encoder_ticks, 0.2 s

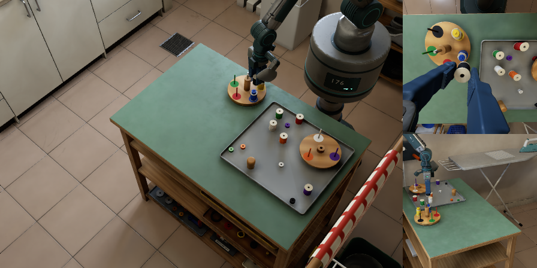R joints 48 26 118 1 36 -6, 344 -350 995, 1 0 -100, 69 73 1, 29. Torso joints 247. Base. Camera 1568 -210 2331, -55 -18 -81, -26 96 -4
2599,2339,3390,2060,2456,1980,29,247,0,0,2048

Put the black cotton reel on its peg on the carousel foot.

2669,2315,3415,2049,2462,1917,19,247,0,0,2048
